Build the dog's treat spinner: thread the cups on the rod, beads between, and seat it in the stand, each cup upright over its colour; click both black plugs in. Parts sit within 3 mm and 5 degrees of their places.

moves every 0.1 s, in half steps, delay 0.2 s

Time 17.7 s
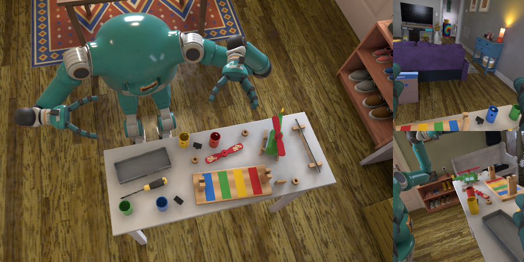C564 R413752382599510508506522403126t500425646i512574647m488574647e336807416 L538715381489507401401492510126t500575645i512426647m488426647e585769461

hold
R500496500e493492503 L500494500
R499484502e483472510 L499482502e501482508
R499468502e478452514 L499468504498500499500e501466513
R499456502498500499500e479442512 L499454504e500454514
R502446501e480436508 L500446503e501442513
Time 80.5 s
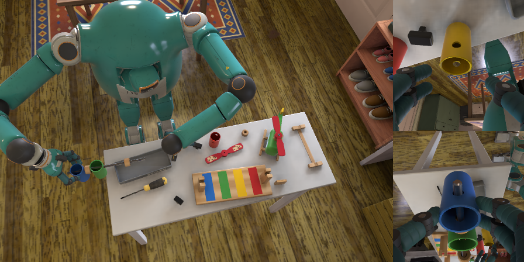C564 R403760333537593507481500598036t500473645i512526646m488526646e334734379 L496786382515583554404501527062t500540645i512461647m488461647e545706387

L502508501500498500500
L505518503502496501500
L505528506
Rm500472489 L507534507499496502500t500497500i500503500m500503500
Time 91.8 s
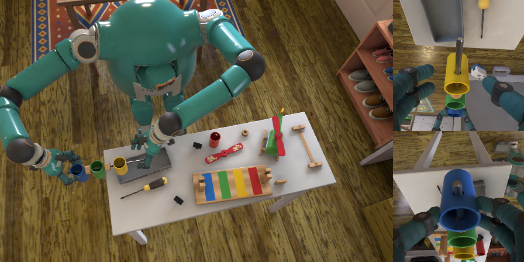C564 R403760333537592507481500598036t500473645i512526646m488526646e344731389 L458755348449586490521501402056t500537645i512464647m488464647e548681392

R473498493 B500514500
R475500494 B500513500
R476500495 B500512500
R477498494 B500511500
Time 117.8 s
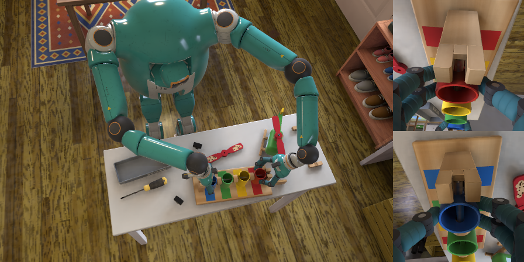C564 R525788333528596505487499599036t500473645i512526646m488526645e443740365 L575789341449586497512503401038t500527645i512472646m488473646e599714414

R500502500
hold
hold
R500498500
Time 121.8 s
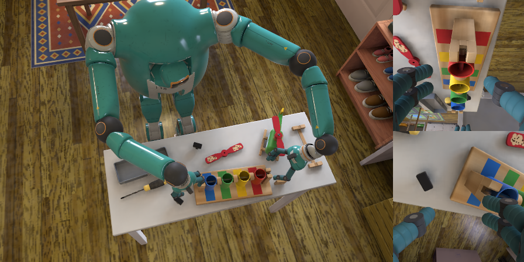C564 R503776323520597511584477549055t500463645i512535646m488536647e434735362 L585774344449586496512503401060t500539645i512462647m488462647e602707418

R479550488517576514500
R483556490517576514500
R483556490517574514500
R484550488512568514500
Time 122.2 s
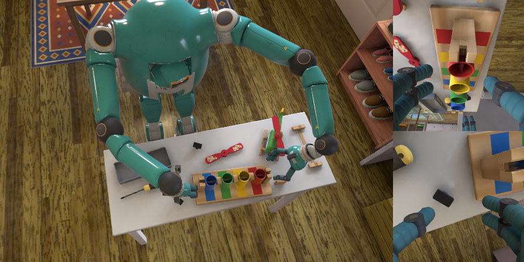C564 R497786320516598514599485493055t500463645i512535646m488536647e434739363 L585774344449586496512503401060t500539645i512462647m488462647e602707418

R486544492511558513500
R489532495509542509500
R493520495505528506500
R497510498502514504500
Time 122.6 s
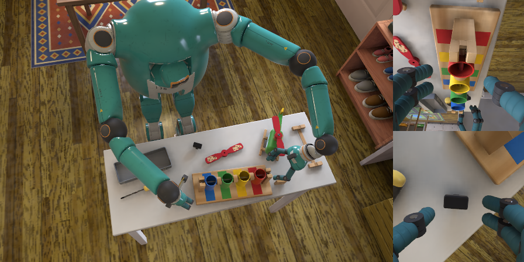C564 R494796318513598517585498448055t500463645i512535646m488536647e436742364 L585774344449586496512503401060t500539645i512462647m488462647e602707418

R500502500
hold
hold
R500508503
R502518504498500499500t500503501i500497500m500497500
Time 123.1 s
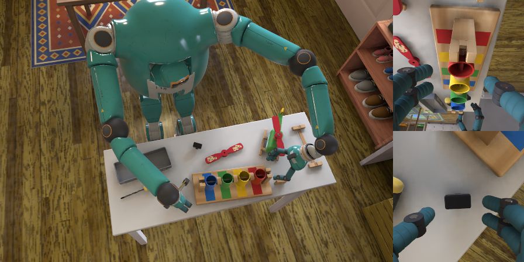C564 R493798318512598517580501440055t500463645i512535646m488536647e437743365 L585774344449586496512503401060t500539645i512462647m488462647e602707418

R503532507t500503500e493512503 L500500500
R503538507m500497500
R502532504t500505500i500495500m500495500
R503522502i500495500m500495500
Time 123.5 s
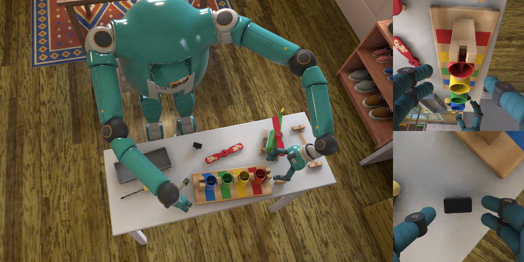C564 R494802319513598516580500440052t500465645i512534646m488534647e437745365 L585774344449586497512503401060t500539645i512462647m488462647e602707418

R500510500t500504500i500495500m500495500
Rt500505500i500495500m500495500
Rt500505500i500495500m500495500
Ri500495500m500495500
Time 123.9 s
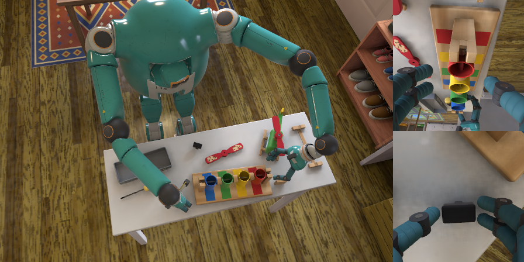C564 R494807319513598517580500440042t500470645i512529647m488529647e437746366 L585774344449586496512503401060t500539645i512462647m488462647e602707418

Rt500499500i500499500m500495500
Rt500504499i500497499m500497499
Rt500510497i500494498m500494498
Rt500515495i500491497m500492497
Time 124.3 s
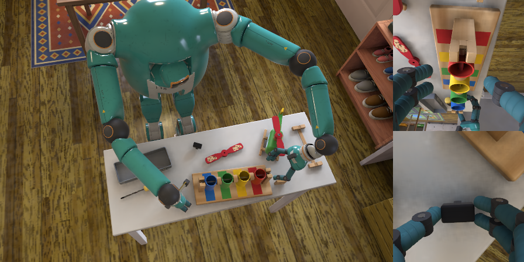C564 R494807319513598516580500440037t500472646i512526647m488525647e437746366 L585774344449586496512503401060t500539645i512462647m488462647e602707418

Rt500514496m500491497
R502492501i500490498
R503482502500504500500m500490498
R510466507500512500500
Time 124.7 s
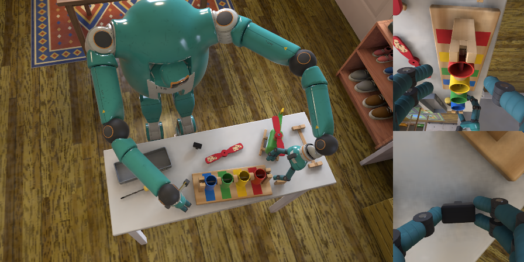C564 R494807319513598516580500440034t500474645i512525646m488525646e437746366 L585774344449586496512503401060t500539645i512462647m488462647e602707418

R516450512500522500500
R525432520500536500500
R535422527502548501500
R544418534502556501500
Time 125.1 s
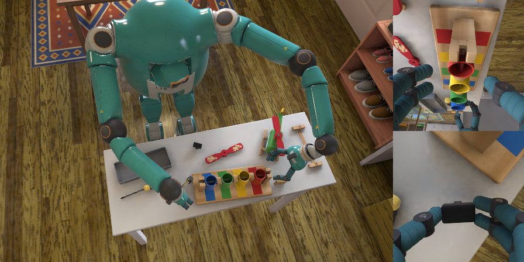C564 R496798321514598514572500430034t500474645i512525647m488525647e436746365 L585774344449586496512503401060t500539645i512462647m488462647e602707418

R549420538502562501500
R546434535502556501500
R541450532503548500500
R531472522503534500500
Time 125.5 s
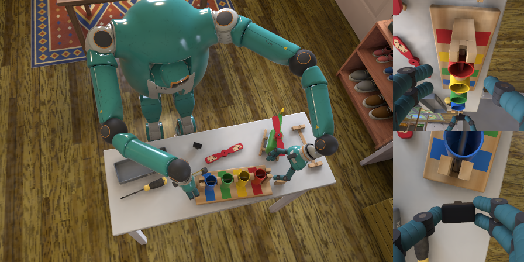C564 R506781328518598507537500407034t500474645i512525647m488525647e436744365 L585774344449586496512503401060t500539645i512462647m488462647e602707418

R523486516501522498500
R511494508
R505500503500502500500
hold
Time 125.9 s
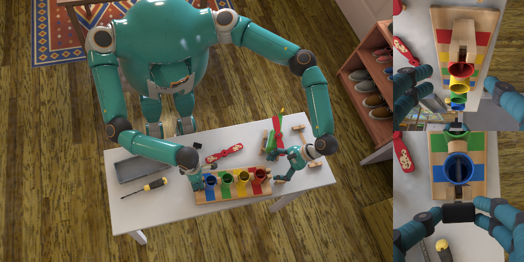C564 R512775332519598504515501401034t500474645i512525647m488525647e441744366 L585774344449586497512503401060t500539645i512462647m488462647e602707418

R500500500
R500500500
R506504499
R513510499500502500500
R517514500
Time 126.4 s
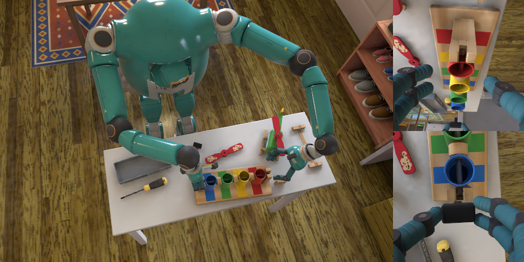C564 R513775333519598504515501401034t500474645i512525647m488525647e441744366 L585774344449586496512503401060t500539645i512462647m488462647e602707418

R517518500
R512522501
R504522501
R498518499
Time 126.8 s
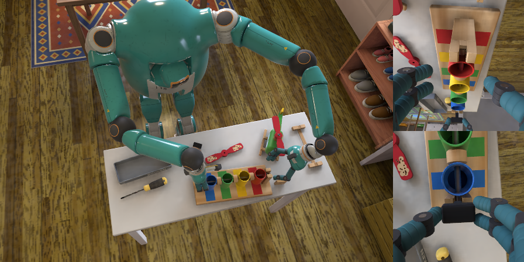C564 R516779333519598504514501401034t500474645i512525647m488525647e444744367 L585774344449586496512503401060t500539645i512462647m488462647e602707418

R498512499
hold
R500502500
hold
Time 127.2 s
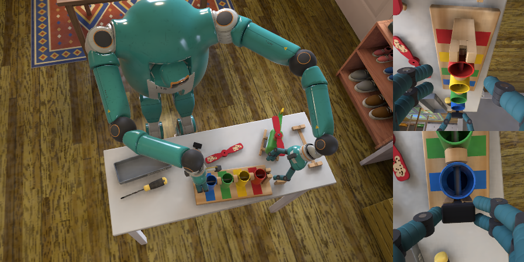C564 R516782333519598504514501401034t500474645i512525647m488525647e444746368 L585774344449586496512503401060t500539645i512462647m488462647e602707418

hold
R500504500t500521493i500483495m500483495
R500510500t500532486i500475490m500474490
R500516500t500533484i500474489m500473489
R500520500t500533484i500473489
R500524500i500474490
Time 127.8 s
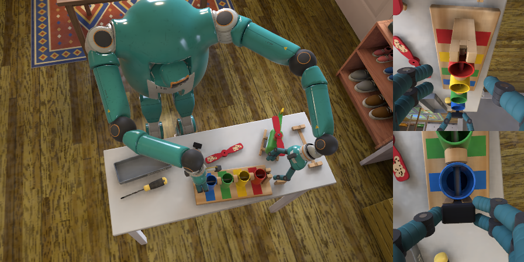C564 R516782333520598503514501401032t500475645i512524646m488524646e444746368 L585774344449586496512503401060t500539645i512462647m488462647e602707418

R498530499
R498530499
hold
hold
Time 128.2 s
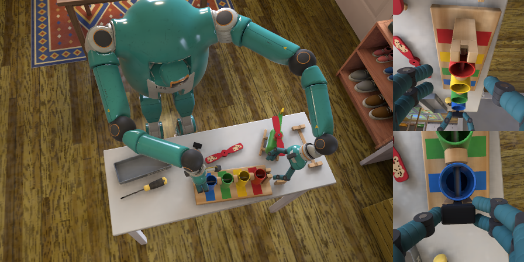C564 R517783333520598503514500401032t500475644i512524646m488524646e444746368 L585774344449586496512503401060t500539645i512462647m488462647e602707418

hold
hold
R497522500t500518494i500486496m500486496
R497518500t500501500i500499500m500499500
R497516500t500498500i500501500m500501500
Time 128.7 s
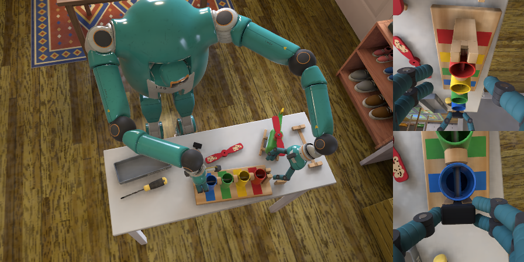C564 R517783333520598503514500401032t500475644i512524645m488524645e444747368 L585774344449586497512503401060t500539645i512462647m488462647e602708418

Rt500497500i500502500m500502500
Rt500497500i500503500m500503500
Rt500495500i500505500m500505500
Rt500495501i500505501m500505501
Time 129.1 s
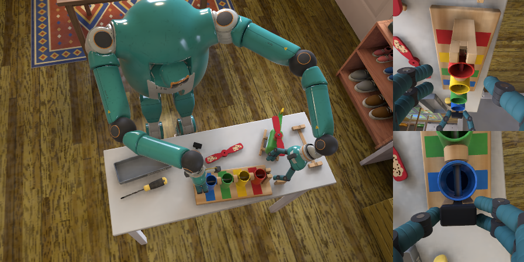C564 R516785333519598504514501401037t500472644i512527646m488526646e443747368 L585774344449586497512503401060t500539645i512462647m488462647e602708418

Rt500497501
Rt500498501
Rm500501500
R500500500i500501500m500501500 L497502500t500496500i500504500m500504500
R500492500 L488502506500502497500i500502500m500502500
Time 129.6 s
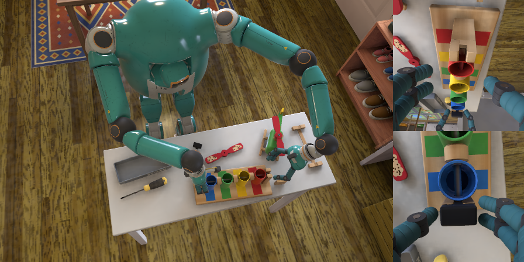C564 R516785333519598504514501401047t500467645i512531647m488531646e443747368 L585774344449586496512503401060t500539645i512462647m488462647e602707418

R498482499 L475502514499504492500t500494499i500505499m500505499
R492466497 L454502523498506486500t500497500i500503500m500503500
R485456497 L434502531496508482500t500495500i500505500m500505500
R475450494e482474484 L417508541496512478500i500504501m500505501
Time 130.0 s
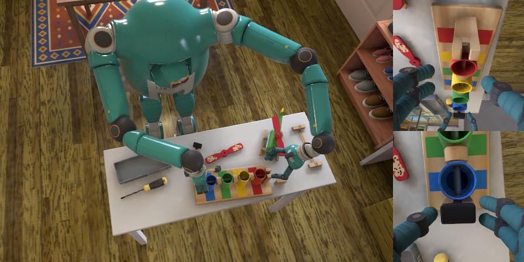C564 R516783333519598504514501401048t500467645i512532647m488532646e444746368 L582774345452588497511502401053t500535645i512465646m488465647e603705420

R469450492e471466479 L406516546496514475500t500496500i500505500m500505500
R470462493e468466480 L400526547495514472500t500496500i500503500
R476478495e472472485 L400534547498514472500t500488497i500509498m500509498e476470475
R488490496e484484491 L402538548500516473500t500497499i500503499m500503499e464474457
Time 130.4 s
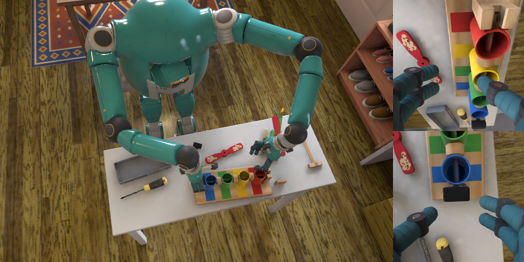C564 R511772331519598504514501401048t500467645i512532647m488532646e439741364 L566776354467594497503498400043t500530645i512470647m488470647e604698424

L403540546500516473500t500502501i500500501m500500501e454482445
R500502500 L403542546500514473500i500497501m500497501e440484435
L403540546498514472500
L403540546498514472500
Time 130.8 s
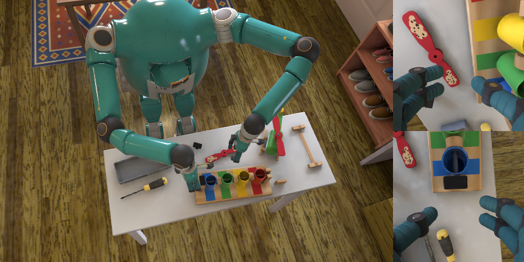C564 R508769331519598504514501401048t500467645i512532647m488532646e435737362 L545784365487599498490497401033t500525644i512475646m488475646e597692416

L403542546500514473500
L414536542497512476500
L428532535498510479500
L449522527500508486500
